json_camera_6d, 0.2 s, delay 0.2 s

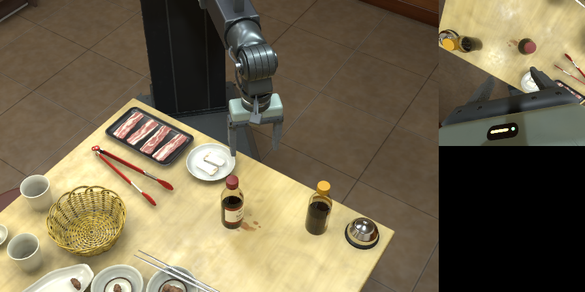R 82 2 1342, 2 66 75, -99 14 -10, 90. Camera 1220, -2 -67 -74
{"arm": {"position": [0.082, 0.002, 1.342], "rotation": [0.170, 0.735, -0.657, -0.985, 0.141, -0.097], "gripper": 0.090}}

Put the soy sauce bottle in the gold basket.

{"arm": {"position": [0.034, 0.045, 1.304], "rotation": [0.169, 0.731, -0.661, -0.985, 0.137, -0.101], "gripper": 0.090}}
